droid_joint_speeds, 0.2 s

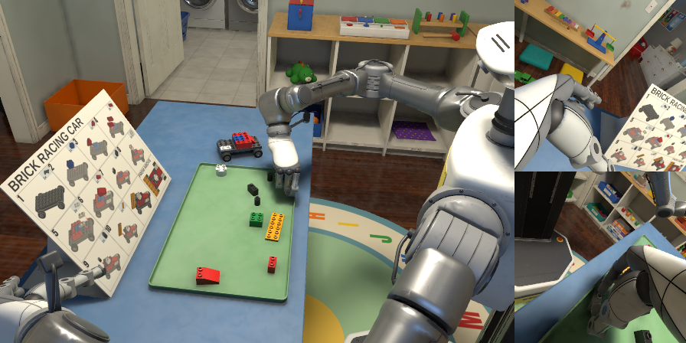R joints 71 48 -62 113 116 -75 -58, 495 -56 775, 0 0 -100, -68 73 0, 7, tips 17 34 122, 18 68 124, 7 47 74, -11 43 65. L joints 9 61 45 85 -94 84 -126, 537 579 995, 47 -79 -40, -77 -59 26, 104, tips 9 10 133, 25 -112 135, 6 -113 135, -11 -113 131. Torso joints 521. Camera 88 778 1459, 43 -71 -56, -85 -53 2

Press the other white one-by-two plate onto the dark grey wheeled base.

[0.07, 0.02, 0.07, 0.00, 0.09, -0.06, 0.04, 1.00, 0.000, 0.000, 0.000, 0.000, 0.000, 0.000, 0.000, 0.000, 0.000, 0.000, 0.005, -0.006, 0.00, 0.00, 0.00, 0.00, 0.00, 0.00, 0.00, 0.00, 0.000, 0.000, 0.000, 0.000, 0.000, 0.000, 0.000, 0.000, 0.000, 0.000, 0.000, 0.000, 0.000]
